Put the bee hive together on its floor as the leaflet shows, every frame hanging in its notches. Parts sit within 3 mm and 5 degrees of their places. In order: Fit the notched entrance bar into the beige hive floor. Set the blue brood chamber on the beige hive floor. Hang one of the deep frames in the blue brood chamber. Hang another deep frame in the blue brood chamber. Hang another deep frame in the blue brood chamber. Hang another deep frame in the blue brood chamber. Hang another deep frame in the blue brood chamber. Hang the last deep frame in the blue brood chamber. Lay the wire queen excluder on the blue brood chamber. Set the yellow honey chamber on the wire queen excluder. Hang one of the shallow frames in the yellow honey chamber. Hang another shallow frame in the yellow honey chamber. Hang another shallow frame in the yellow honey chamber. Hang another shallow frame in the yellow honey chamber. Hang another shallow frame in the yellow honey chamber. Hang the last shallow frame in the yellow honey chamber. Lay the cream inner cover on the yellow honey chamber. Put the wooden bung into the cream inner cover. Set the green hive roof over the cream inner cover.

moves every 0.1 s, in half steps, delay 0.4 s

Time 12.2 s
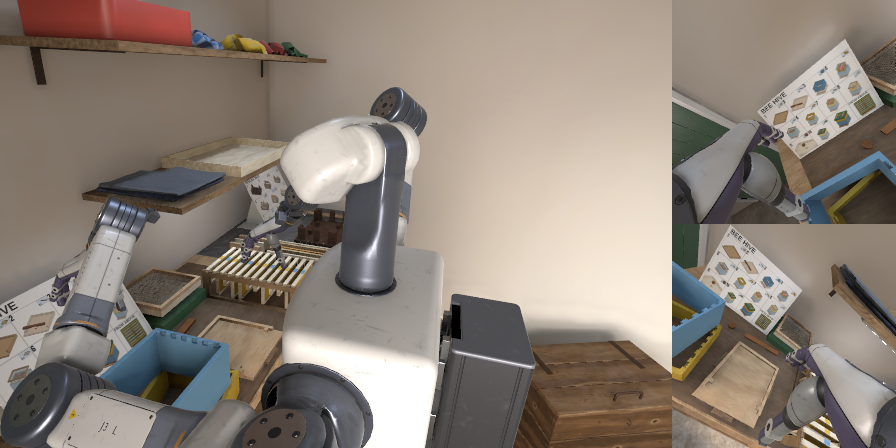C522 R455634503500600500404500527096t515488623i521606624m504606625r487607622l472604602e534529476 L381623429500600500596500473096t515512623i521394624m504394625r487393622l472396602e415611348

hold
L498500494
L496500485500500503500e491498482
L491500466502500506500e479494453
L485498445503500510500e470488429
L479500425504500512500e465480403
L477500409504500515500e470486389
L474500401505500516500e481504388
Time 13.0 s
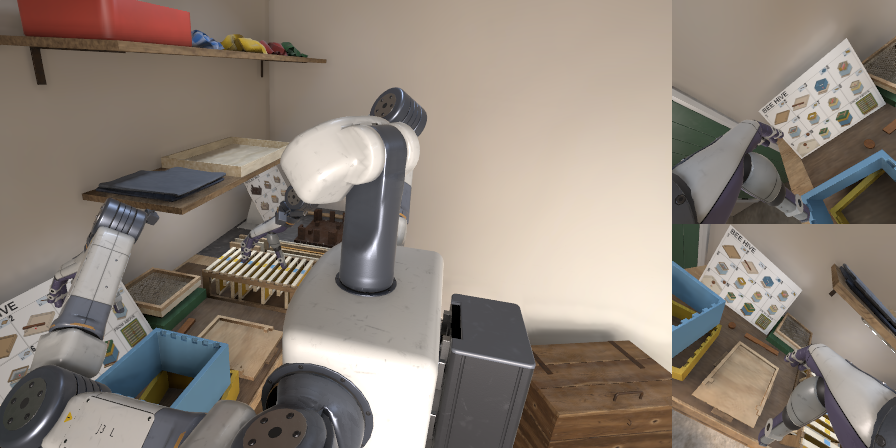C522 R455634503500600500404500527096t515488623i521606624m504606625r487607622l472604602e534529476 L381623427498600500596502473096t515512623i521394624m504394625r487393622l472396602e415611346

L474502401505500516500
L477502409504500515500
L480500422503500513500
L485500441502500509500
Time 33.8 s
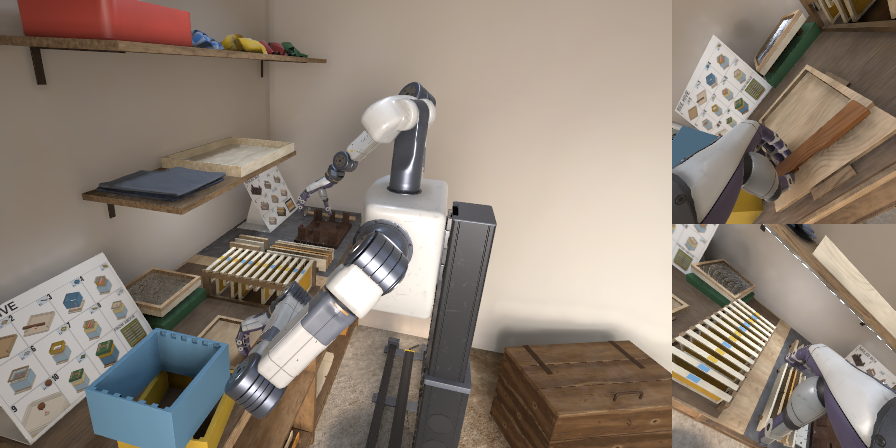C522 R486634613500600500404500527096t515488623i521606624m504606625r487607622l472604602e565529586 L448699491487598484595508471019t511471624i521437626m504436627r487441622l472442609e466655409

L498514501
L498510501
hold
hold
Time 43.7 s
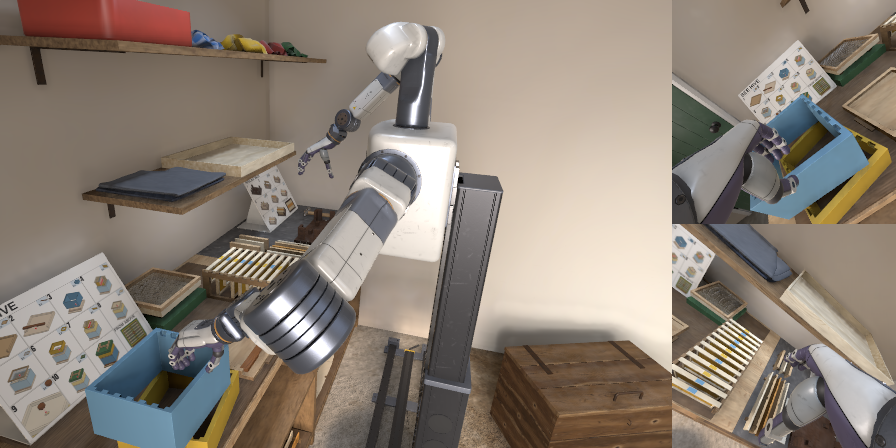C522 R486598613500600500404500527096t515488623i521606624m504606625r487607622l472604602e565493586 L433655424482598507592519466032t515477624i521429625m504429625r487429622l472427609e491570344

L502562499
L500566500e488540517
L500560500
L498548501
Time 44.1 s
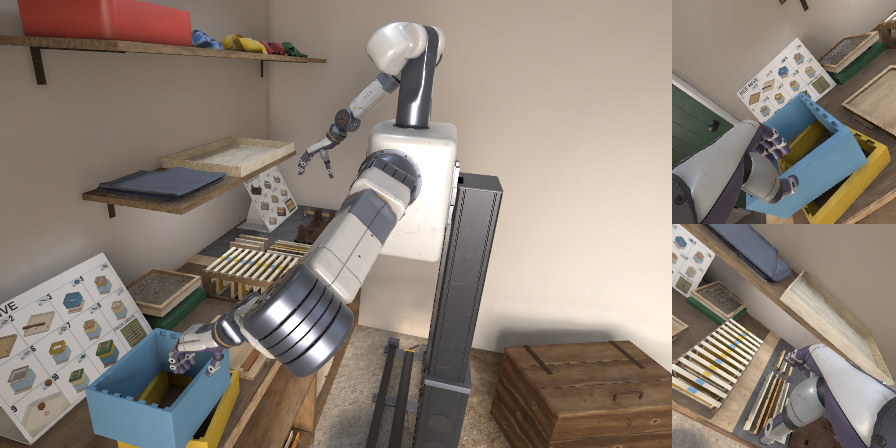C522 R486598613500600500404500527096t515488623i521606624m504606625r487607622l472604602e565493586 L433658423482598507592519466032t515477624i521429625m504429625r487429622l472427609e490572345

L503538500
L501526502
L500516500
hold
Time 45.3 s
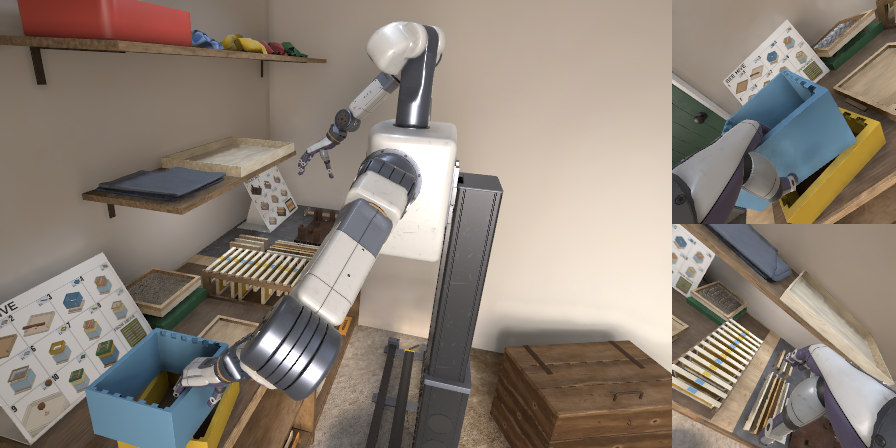C522 R486598613500600500404500527096t515488623i521606624m504606625r487607622l472604602e565493586 L433678423482598507592519466025t515474624i521433625m504434625r487433622l472432609e488585350

Lt499496500i500505500m500505500r500506500l500505500
Lt500496500i500505500m500505500r500506500l500506500
Lt500496500i500501500m500505500r500501499l500506500
Lt500501500m500503500
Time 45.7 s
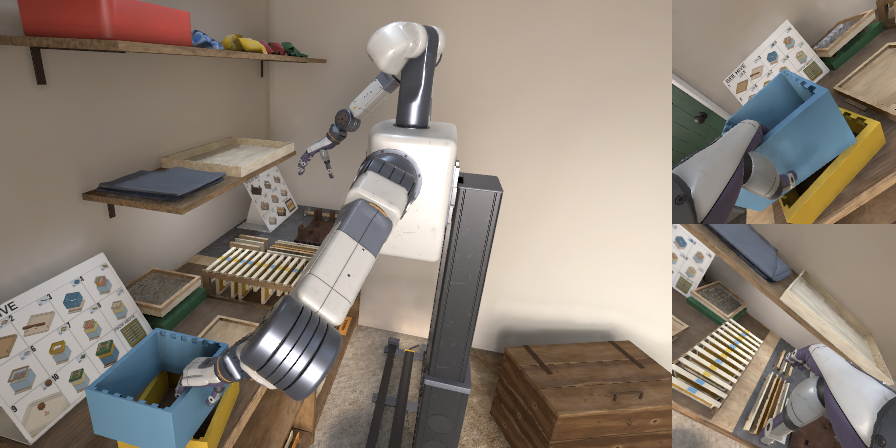C522 R486598613500600500404500527096t515488623i521606624m504606625r487607622l472604602e565493586 L433678423482598507592519466016t516470624i521439625m504439625r487440622l472438609e488585350

Lt501490497i499507498m501502499r501503499l501502499
Lt502479492i499512495m501504497r501502499l501502499
Lt503471488i499516494m501506496r501503499
Lt503473489r500504498
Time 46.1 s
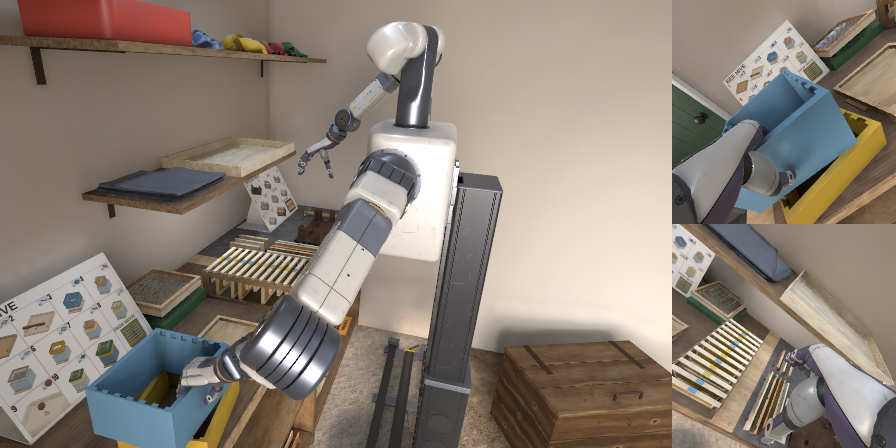C522 R486598613500600500404500527096t515488623i521606624m504606625r487607622l472604602e565493586 L433678423482598507592519466010t515468625i521442626m503444626r487444622l472445610e488585350

Lm500507497r500503499
hold
Ll501503499
hold
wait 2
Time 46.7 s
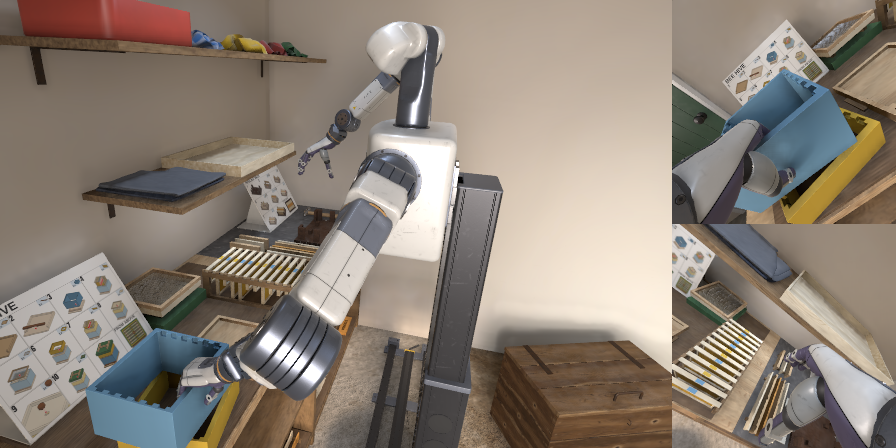C522 R486598613500600500404500527096t515488623i521606624m504606625r487607622l472604602e565493586 L433678423482598507592519465006t515465624i522443626m504444625r488445621l472445610e488585350

L502500499
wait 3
L502494499
L502486499
L500474500
L497466500
L498466501
L500472503t501473488r500503499l502501500
L500482503
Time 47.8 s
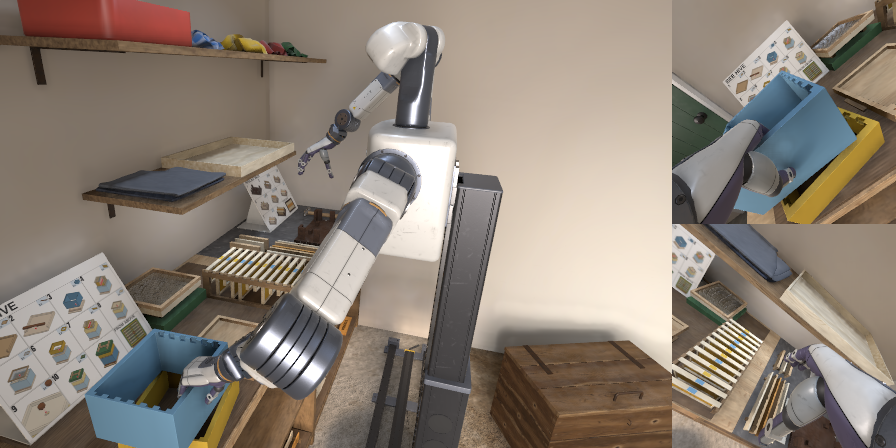C522 R486598613500600500404500527096t515488623i521606624m504606625r487607622l472604602e565493586 L434677423483598507592519465006t516465624i522443626m504445625r488445621l472445609e488584349

L497492500501500504500
L500496500501500504500
Lt500474489m501505497
L501494502501500504500
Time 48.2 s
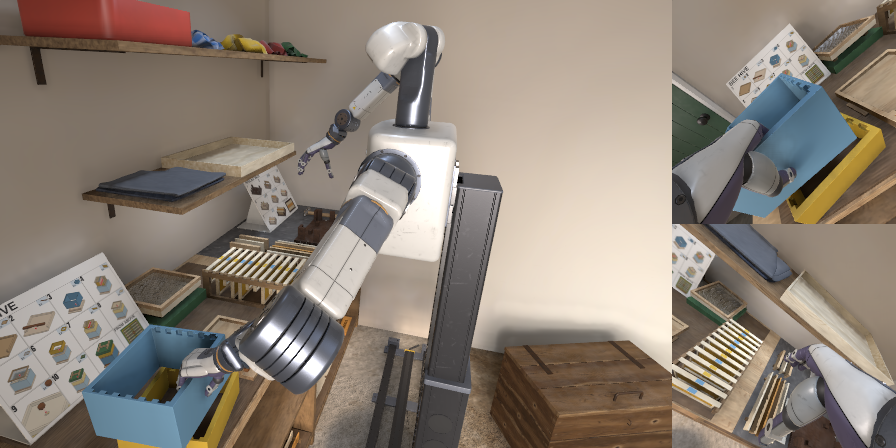C522 R486598613500600500404500527096t515488623i521606624m504606625r487607622l472604602e565493586 L434671423484598507592518466006t516466624i522443626m504445625r488446621l473446609e488580348

L503488508
L505480519
L508470539499502506500
L512468561
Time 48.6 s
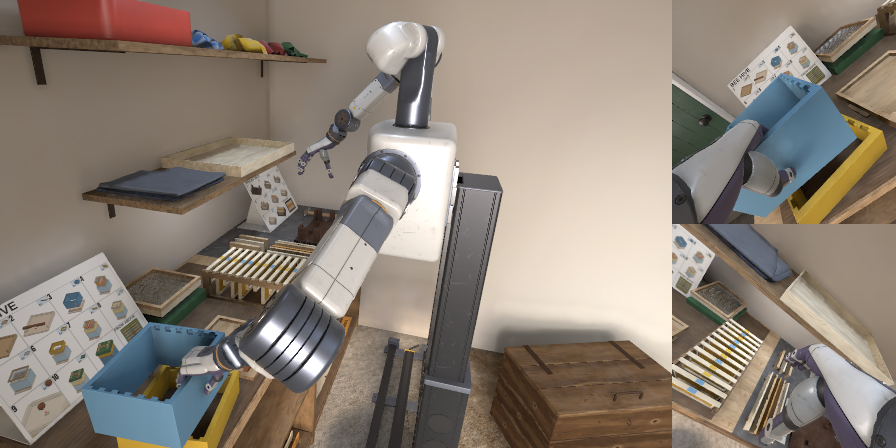C522 R486598613500600500404500527096t515488623i521606624m504606625r487607622l472604602e565493586 L433671423483598507592518466006t516466624i522443626m504445625r487446621l474446610e489580348

L517478583t500473489r501503499l499501499e472546532
L521492598501502504500
L523500604499502506500
L524506606498502504500
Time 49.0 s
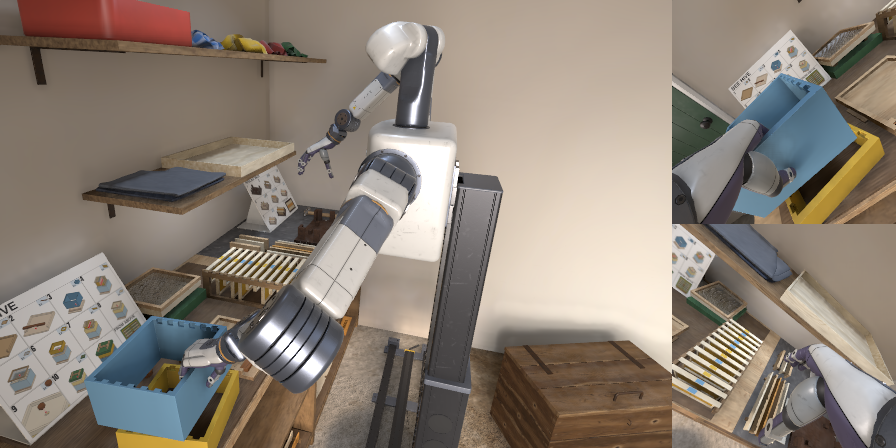C522 R486598613500600500404500527096t515488623i521606624m504606625r487607622l472604602e565493586 L434667427482598507592519465006t516466624i522443626m505445625r487446621l474446610e488581348

L524510606499502506500e472580578
L521514602499502506500
L524516606499504506500
L524518606
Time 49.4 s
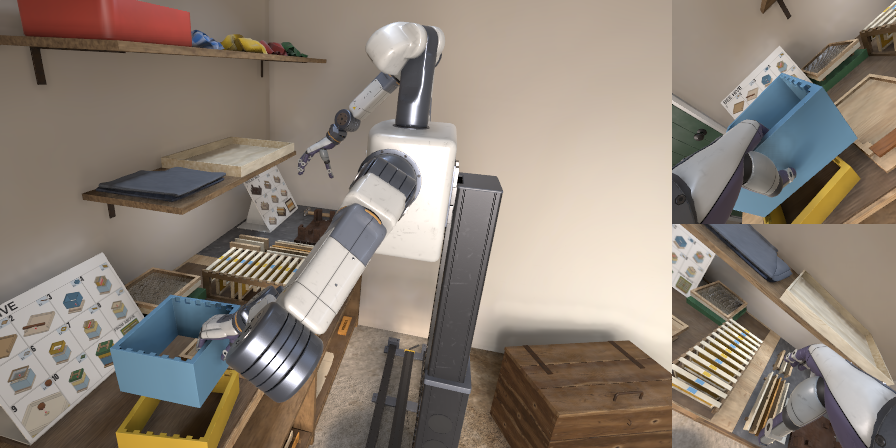C522 R486598613500600500404500527096t515488623i521606624m504606625r487607622l472604602e564493586 L438665447480598506591521464006t516466624i522444626m505445625r488446621l472445609e481594357

L524520603501502504500t499473489m500505498r500504498l502501500e490560594
L522524600501502504500e492550595
L520532594e502546590
L519540584501502504500e509540584
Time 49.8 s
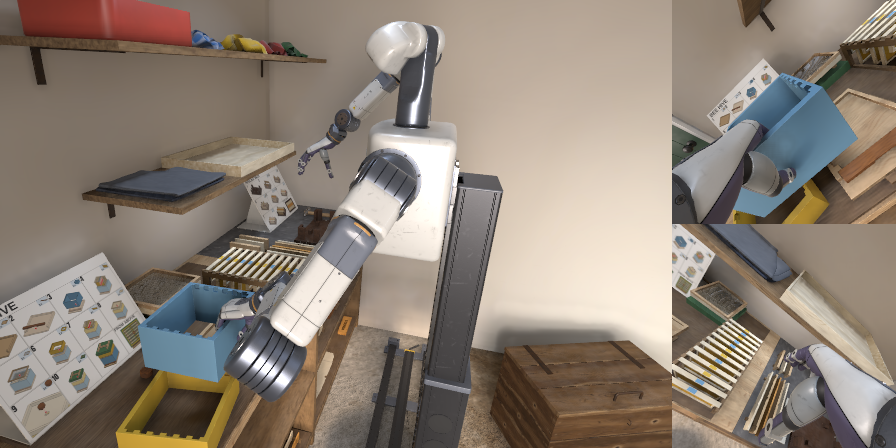C522 R486598613500600500404500527096t515488623i521606624m504606625r487607622l472604602e564493586 L443669469479598505590521462007t516466624i522444626m505445625r488446621l472445609e476611375

L515540559
L510536535
L507528515
L502518503
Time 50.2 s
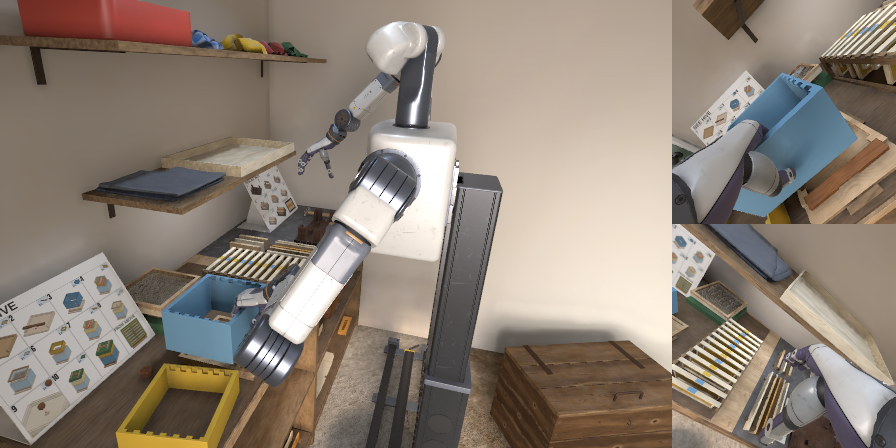C522 R486598613500600500404500527096t515488623i521606624m504606625r487607622l472604602e564493586 L447675491478597505589522461007t516466624i522444626m505445625r487446621l474445609e475622396

L502508499
Ll499501499
hold
hold
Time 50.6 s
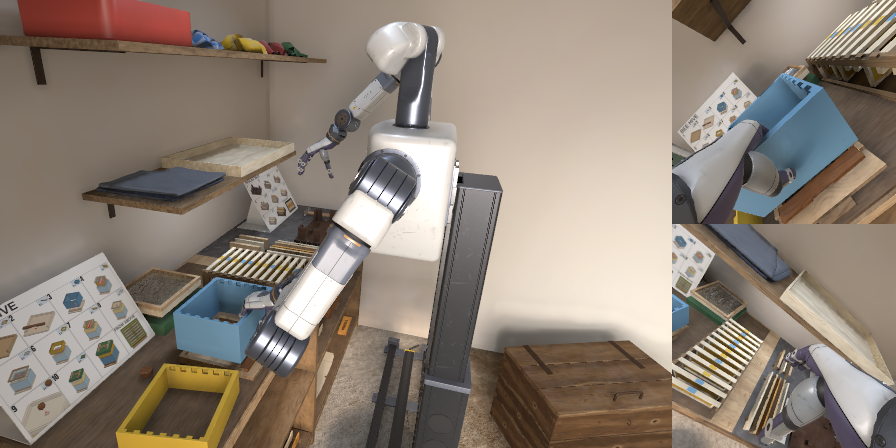C522 R486598613500600500404500527096t515488623i521606624m504606625r487607622l472604602e564493586 L449683500478597505589522460007t516466624i522444626m505445625r487446621l474445609e477627405

L500500500502500506500
L501506502502498506500
L501512502
L500514500
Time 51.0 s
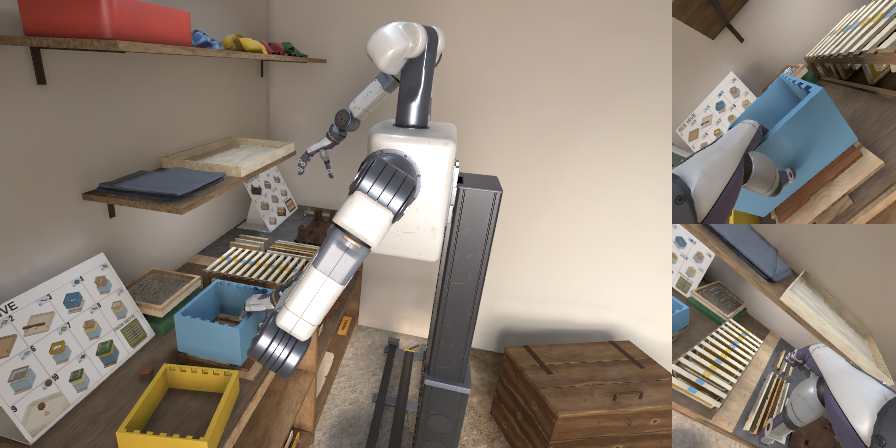C522 R486598613500600500404500527096t515488623i521606624m504606625r487607622l472604602e565493586 L449685500478597505589522460007t515466624i522444626m504445625r487446621l473445609e478627406

L500512500
L503510500
L503506500
hold
